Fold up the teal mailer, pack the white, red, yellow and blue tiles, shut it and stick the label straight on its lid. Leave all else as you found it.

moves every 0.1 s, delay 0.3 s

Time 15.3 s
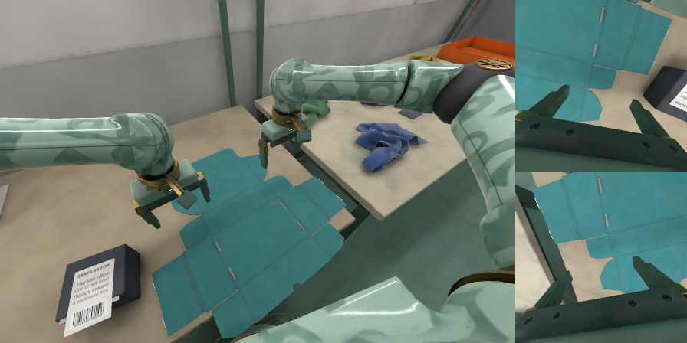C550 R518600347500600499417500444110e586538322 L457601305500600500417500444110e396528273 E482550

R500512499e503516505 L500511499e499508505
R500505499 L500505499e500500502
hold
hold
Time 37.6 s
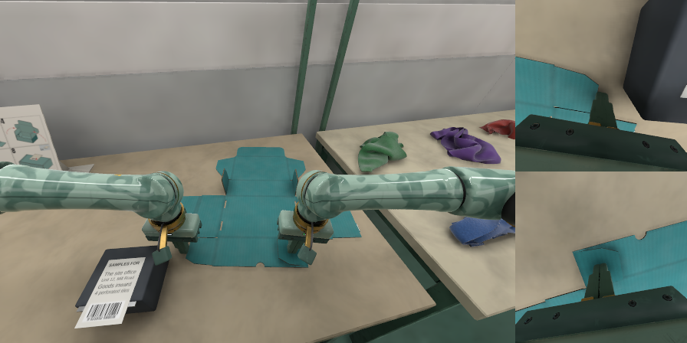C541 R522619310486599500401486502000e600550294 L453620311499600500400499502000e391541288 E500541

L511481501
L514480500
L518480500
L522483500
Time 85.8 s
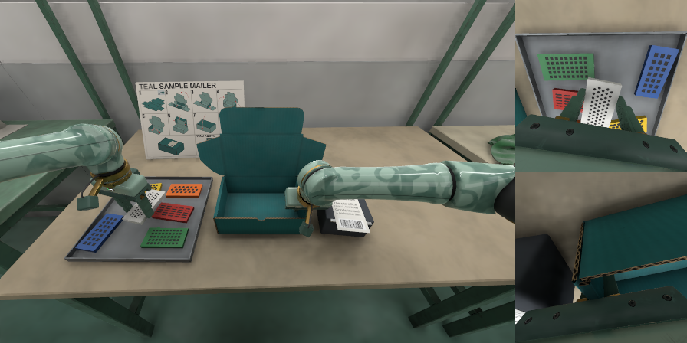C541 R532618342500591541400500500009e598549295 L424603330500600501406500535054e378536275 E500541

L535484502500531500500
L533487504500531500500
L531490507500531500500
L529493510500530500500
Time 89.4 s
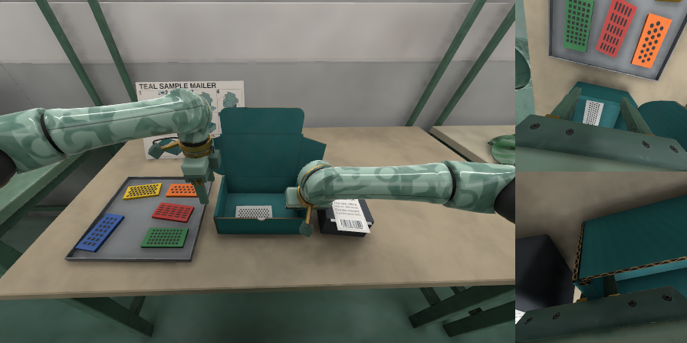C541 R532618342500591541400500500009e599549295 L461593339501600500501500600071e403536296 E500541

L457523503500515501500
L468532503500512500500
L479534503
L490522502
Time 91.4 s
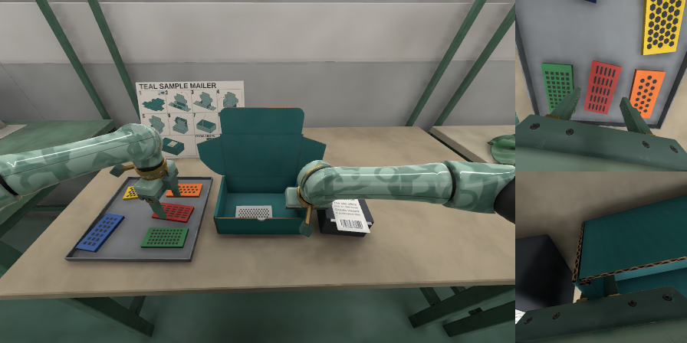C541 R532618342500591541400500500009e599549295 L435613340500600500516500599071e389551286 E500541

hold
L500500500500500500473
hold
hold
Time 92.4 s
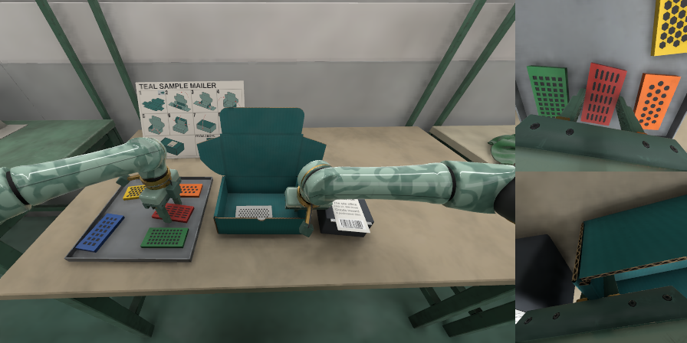C541 R532618342500591541400500500009e599549295 L435619340500600500516500599054e390553286 E500541

L519454497500494500500e506471508
L530458497500493501500
L538466497499493501500
L547478498499494500500
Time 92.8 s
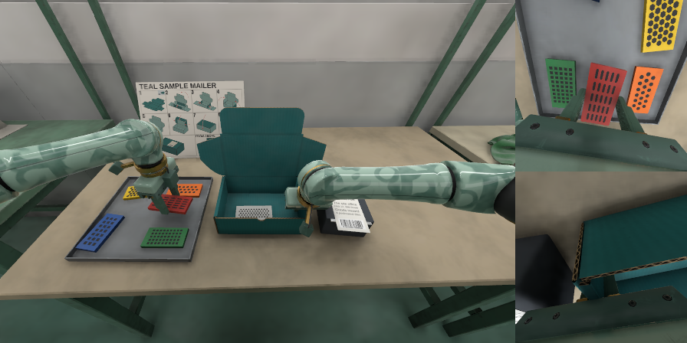C541 R532618342500591541400500500009e599549295 L439603339501600500512499599054e390543287 E500541

L554489500500495500500
L558496501500496500500
L559498500
L559499499501499499500
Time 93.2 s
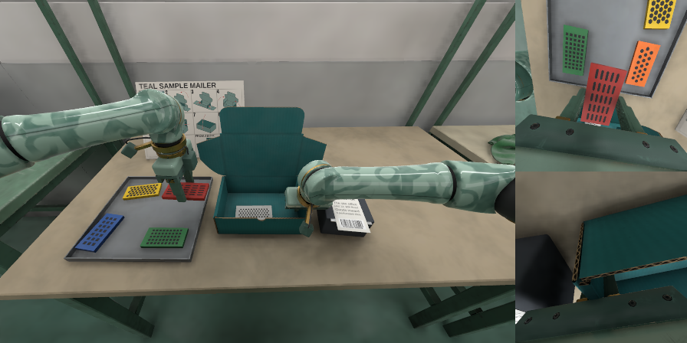C541 R532618342500591541400500500009e599549295 L458593339500600500503500600054e402536295 E500541

L558500499
L554504500
L548510500
L531523500
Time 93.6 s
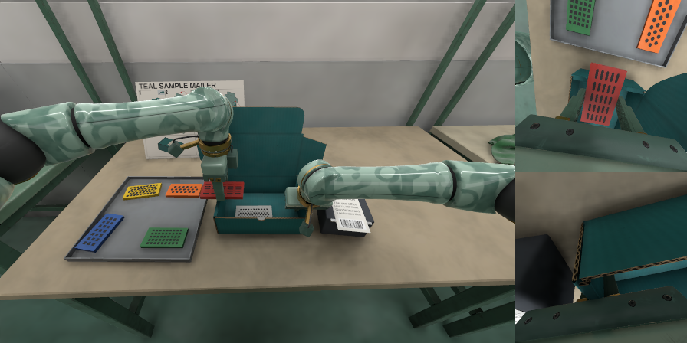C541 R532618342500591541400500500009e599549295 L483592338500600499501501600054e421534303 E500541

L515535500
L504543500
L500543500
L499533500
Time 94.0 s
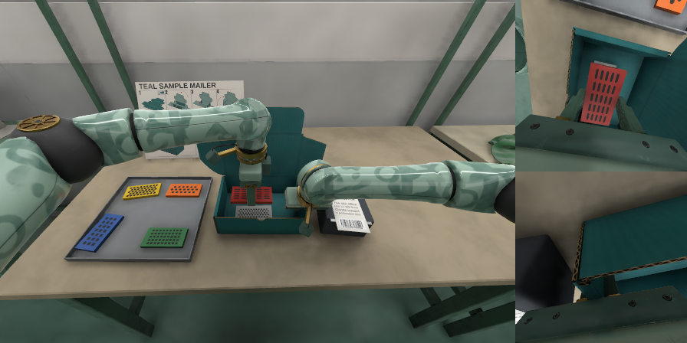C541 R532618342500591541400500500009e598549295 L497601338500600499501501600054e434540305 E500541

L500521500501500500512
L500509500
L499503500
hold
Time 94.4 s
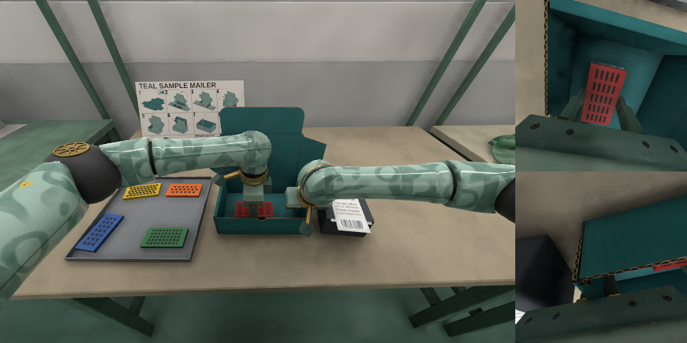C541 R532618342500591541400500500009e599549295 L498615338500600500501500600056e435549305 E500541

hold
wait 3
L500500500
hold
hold
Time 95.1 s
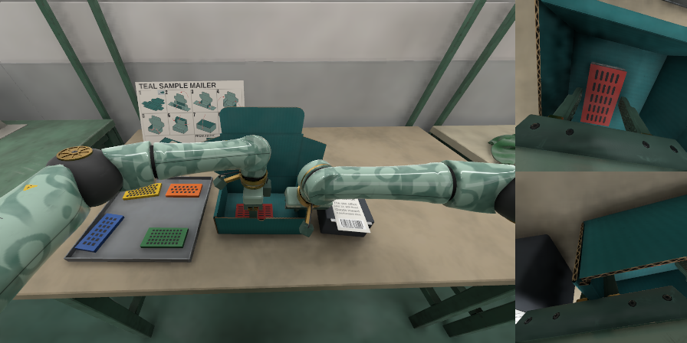C541 R532618342500591541400500500009e598549295 L497616338500600500501500600066e435549305 E500541

L499479500500500500503
L499457500500500500505
L498448500
L493453500
L477467500499500500500
L460481500
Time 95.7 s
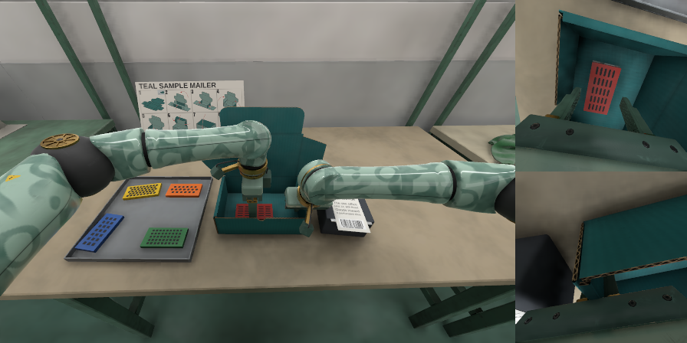C541 R532618342500591541400500500009e598549295 L497602338500600501501499600071e433541305 E500541

L447492500
L442497501
L441499501
L442500500
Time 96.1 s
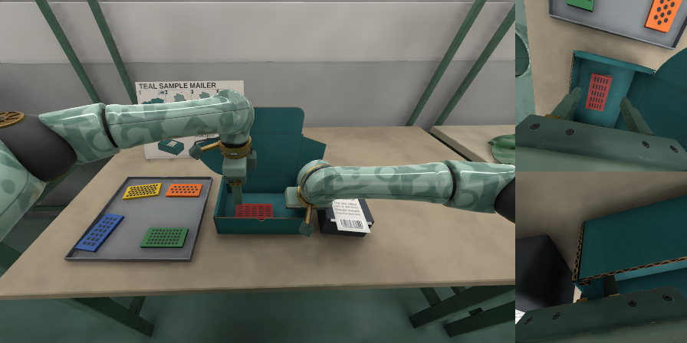C541 R532618342500591541400500500009e599549295 L482592338501600500501500600071e420535303 E500541

L444501500
L446502502
L447503507499499501500
L447504512499497501500
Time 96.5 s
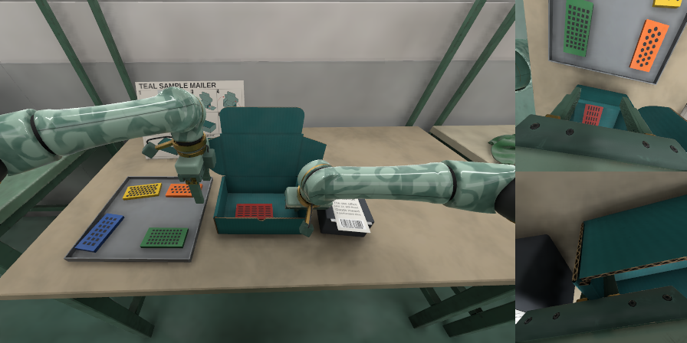C541 R532618342500591541400500500009e599549295 L458592339501600500501500600071e401536295 E500541

L448506519500494500500
L449508524500492500500
L449509528500492501500
L450509529501492501500e501504501
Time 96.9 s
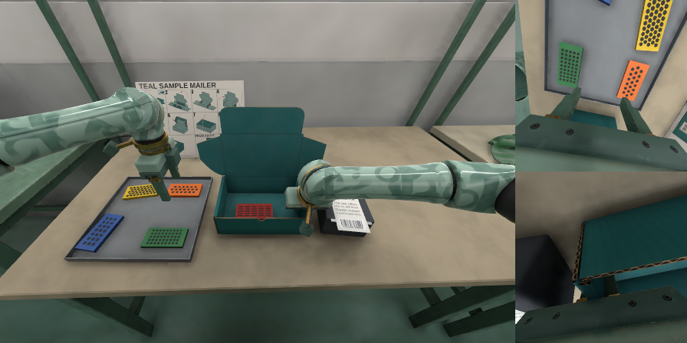C541 R532618342500591541400500500009e599549295 L436594344501600500497500600071e391539288 E500541

L453512527501493501500
L457516524501495501500
L465522521
L471524518
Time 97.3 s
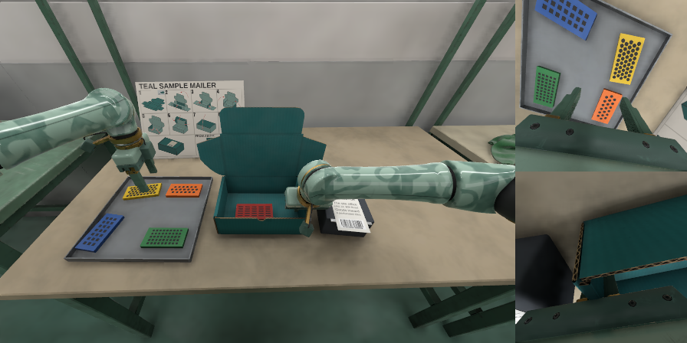C541 R532618342500591541400500500009e599549295 L415599355501600499485501599071e390542288 E500541

L484516511501499500500
L494506504
hold
L501500500
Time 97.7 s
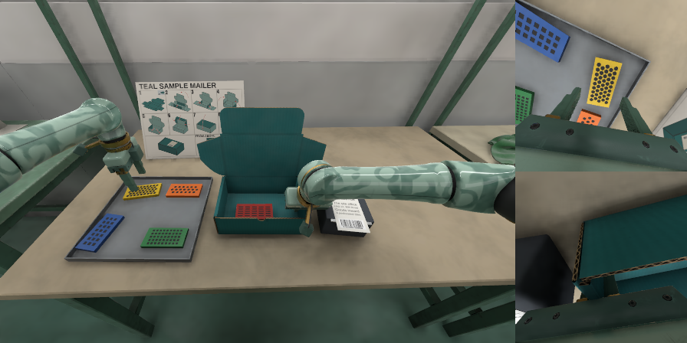C541 R532618342500591540400500500009e599549295 L402607362501600499483501599071e395547291 E500541

hold
hold
hold
L501500500
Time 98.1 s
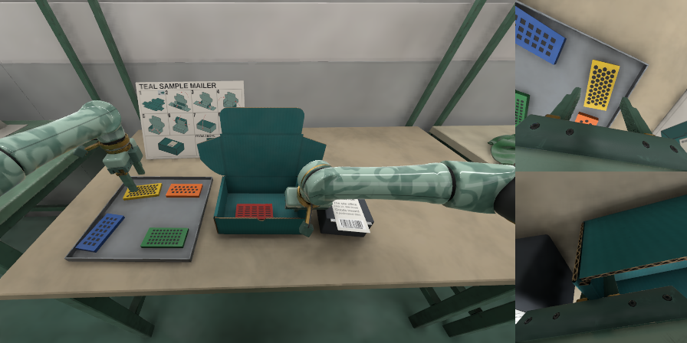C541 R532618342500591541400500500009e598549295 L402608362501600500482500598071e395547291 E500541

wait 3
L500511499500501500500
L500522498
L500526498
L500522499
L500514499
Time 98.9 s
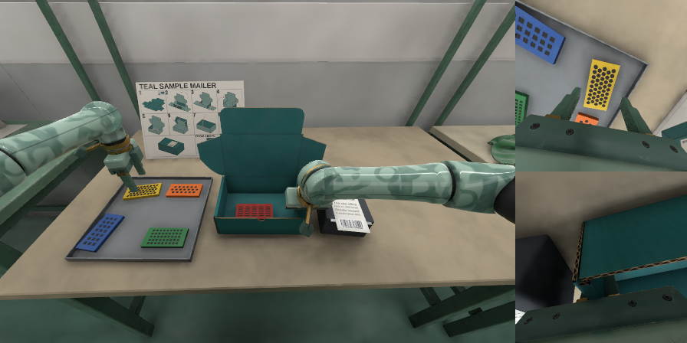C541 R532618342500591541400500500009e598549295 L402611362500600500483500599071e395550291 E500541

hold
L500500500
L500499500500500500473
hold
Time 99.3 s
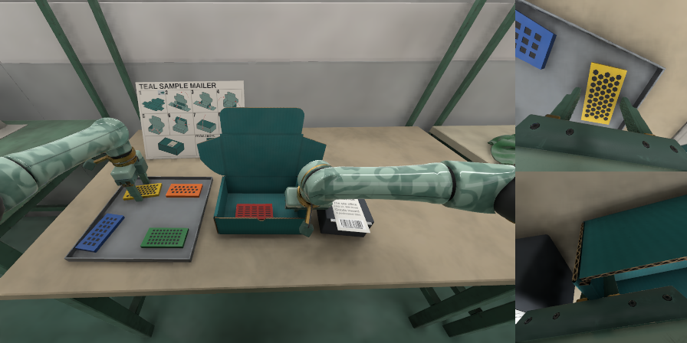C541 R532618342500591541400500500009e599549295 L402619361501600500483500599071e396553290 E500541

hold
hold
hold
hold
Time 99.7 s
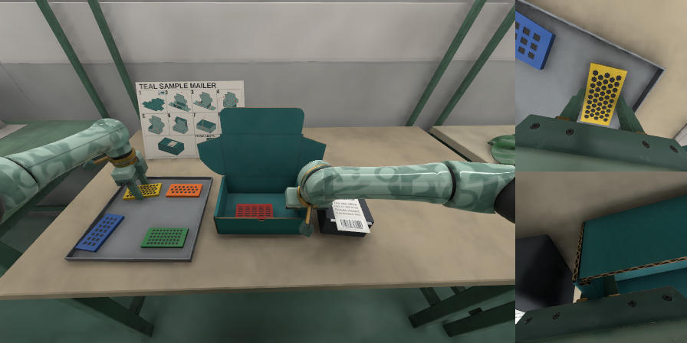C541 R532618342500591541400500500009e598549295 L402619361501600500483500599054e396553291 E500541

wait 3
L500499500
hold
hold
L501484499
L505470497
L519467489500501500500e488481494
L534474481500503500500
L544478475499504500500
L549479472499504500500
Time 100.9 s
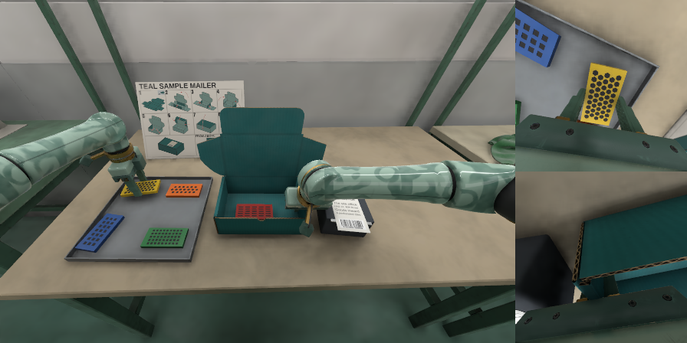C541 R532618342500591541400500500009e599549295 L404611361500600501483500599054e393548289 E500541

L551480471499503500500
L551481472499503499500
L552482474499504499500
L552483477499504500500
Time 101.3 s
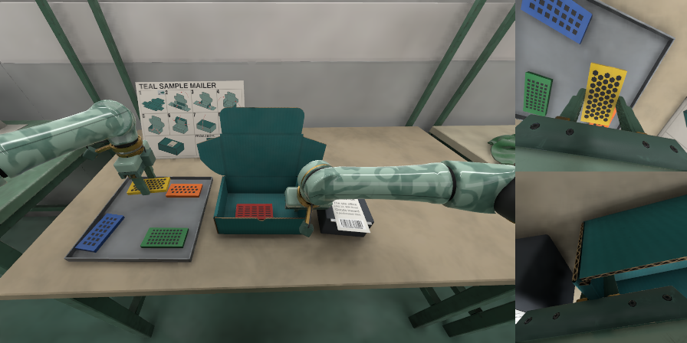C541 R532618342500591541400500500009e598549295 L422601350499600501488499599054e389542287 E500541

L555488483499505500500
L559492490499505499500
L561496495499505499500
L561497499500504500500
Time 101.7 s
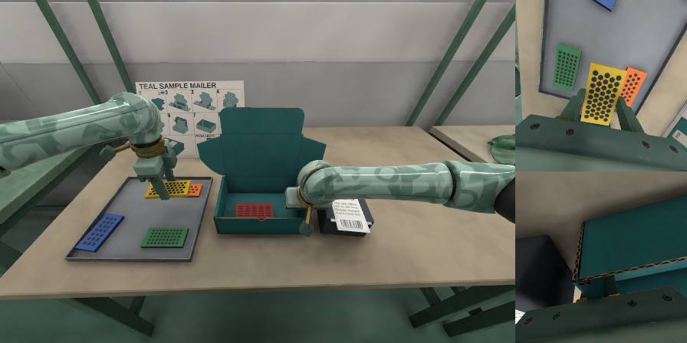C541 R532618342500591541400500500009e599549295 L444594340499600501494499600054e395538291 E500541

L561499500
L561500499
L559501499
L555504499
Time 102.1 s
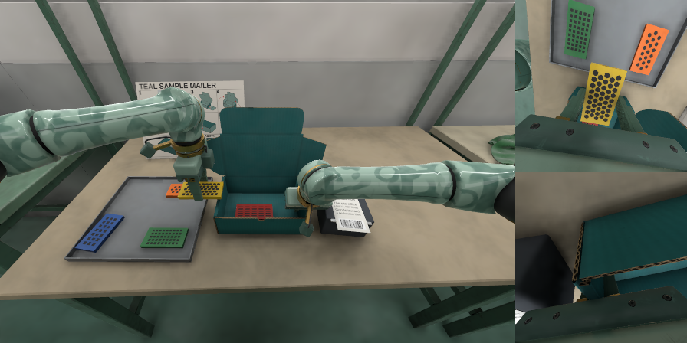C541 R532618342500591541400500500009e598549295 L469592339500600500500500600054e412536300 E500541

L541515499
L525529500501501499500
L511540500
L503543500e504524500
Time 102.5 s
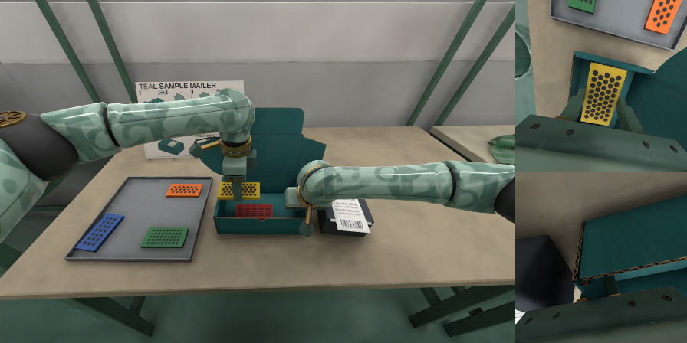C541 R532618342500591541400500500009e598549295 L493594338499600499500501600054e431537305 E500541

L500534500
L499521500500500500512
L499510500
hold
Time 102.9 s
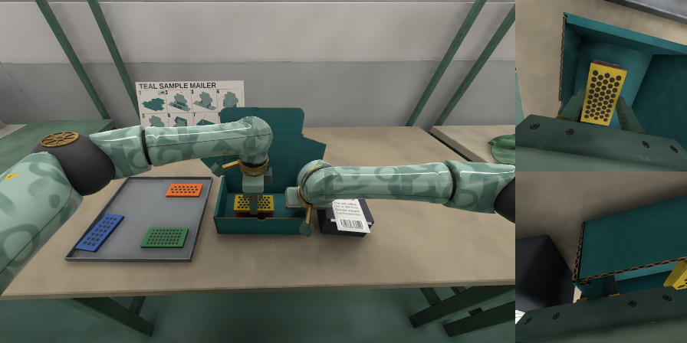C541 R532618342500591541400500500009e598549295 L497610338500600500501500600054e435546305 E500541

hold
hold
L500500500
hold
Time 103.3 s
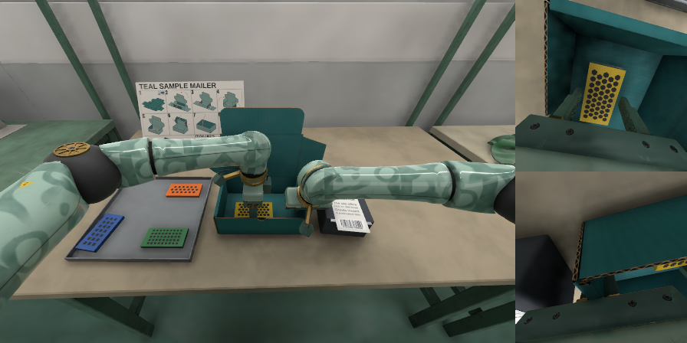C541 R532618342500591540400500500009e598549295 L497614339500600500501500600066e435548305 E500541

hold
L500479500500500500503
L499458500500500500506
L496450500
L488457500
L471472500
L453487500
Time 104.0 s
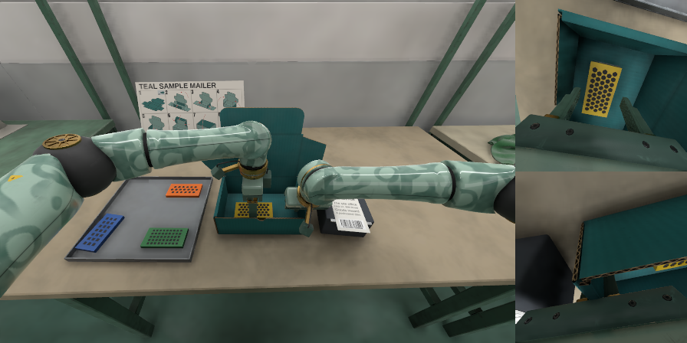C541 R532618342500591541400500500009e598549295 L497603339500600500501500600072e433540305 E500541

L443496501
L441499501
L442500500
L443500499
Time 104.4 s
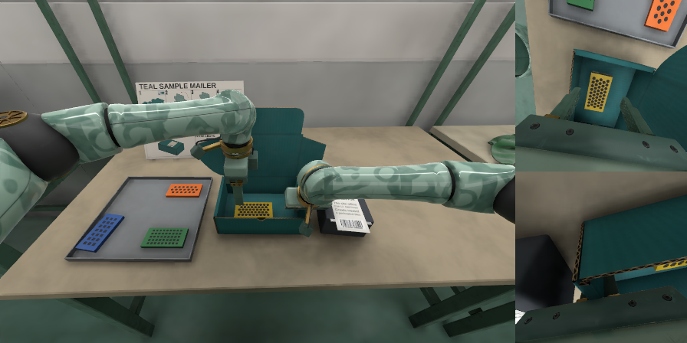C541 R532618342500591540400500500009e598549295 L483593339500600500501500600072e418535302 E500541

L444501498
L447502498499498500500
L453503499499491500500
L460503499500483501500
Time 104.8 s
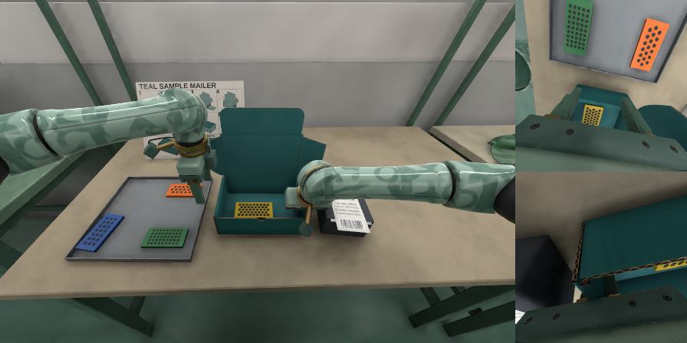C541 R532618342500591541400500500009e598549295 L459592339501600500501500600072e399537294 E500541

L466503499500476501500
L469503499500472500500
L470504500500470500500
L470504500500469500500
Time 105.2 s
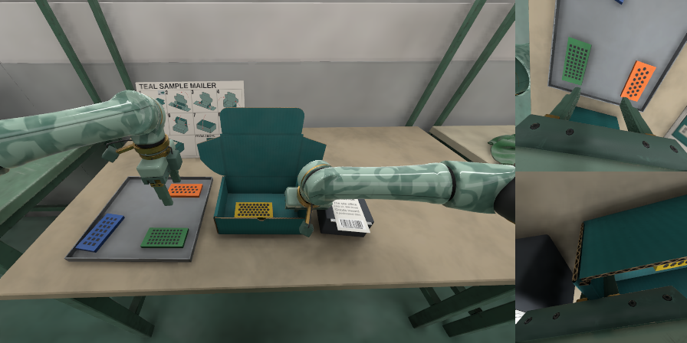C541 R532618342500591540400500500009e598549295 L440594338500600500484500599072e388537286 E500541

L470504500500469500500
L470503500500469500500
L470504499500469500500
L471504499500469500500
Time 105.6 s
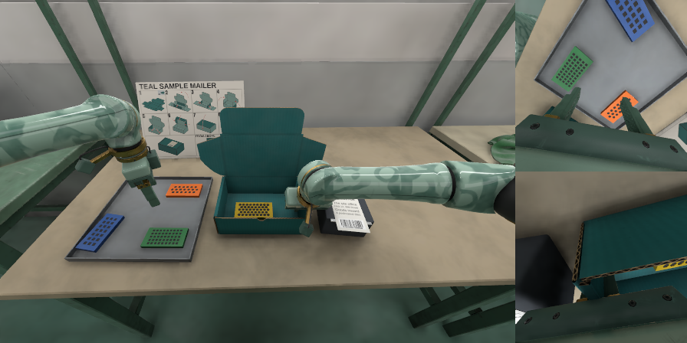C541 R532618342500591540400500500009e598549295 L427595338501600500443500582072e382537280 E500541

L471505500500469501500
L471505500500471501500
L470508500500475500500
L469513500500481500500
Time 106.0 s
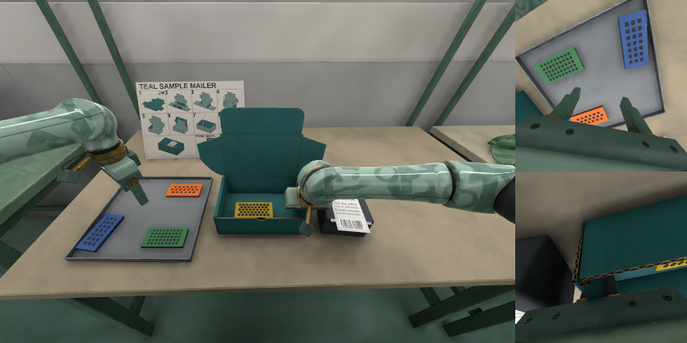C541 R532618342500591541400500500009e599549295 L414597337501600500412500548072e378537275 E500541

L468520500500490500500
L470523500
L481516500
hold
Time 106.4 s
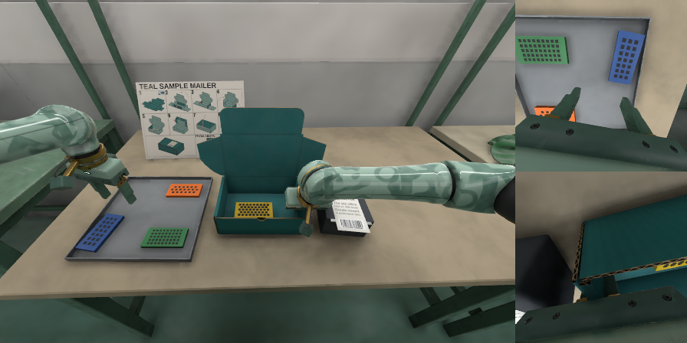C541 R532618342500591541400500500009e598549295 L401602338500600500401500517072e375539271 E500541

L500500500
hold
L500502500500498500497
L500511503500491500500
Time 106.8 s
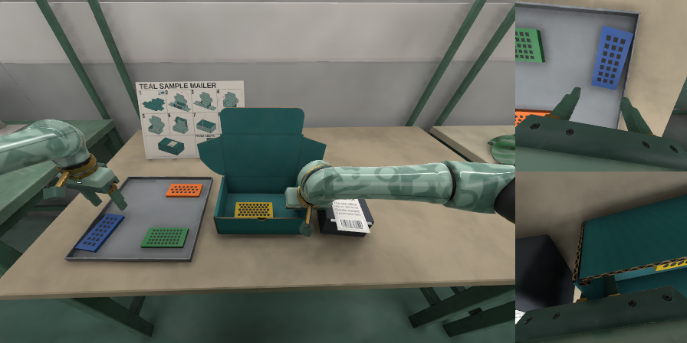C541 R532618342500591541400500500009e598549295 L395607337500600500401500516072e374541270 E500541

L500521506500485500500e505503507
L500524504500489500500
L500520499
L500512490500499500500
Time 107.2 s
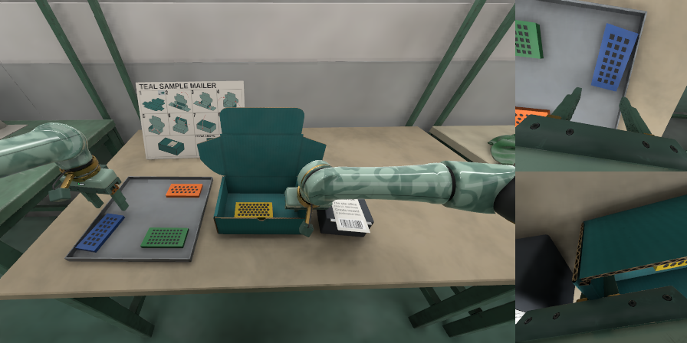C541 R532618342500591541400500500009e598549295 L394612339500600500400500505069e375542271 E500541

L500505484
L499502480
L499501481500500500475
L500500488
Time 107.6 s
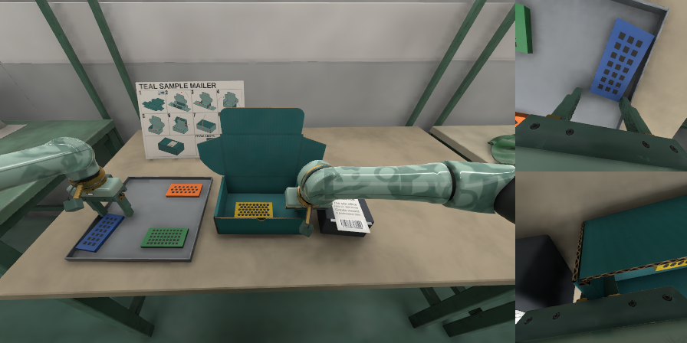C541 R532618342500591540400500500009e599549295 L394618336500600500400500501069e374544270 E500541

hold
L500500499
hold
hold
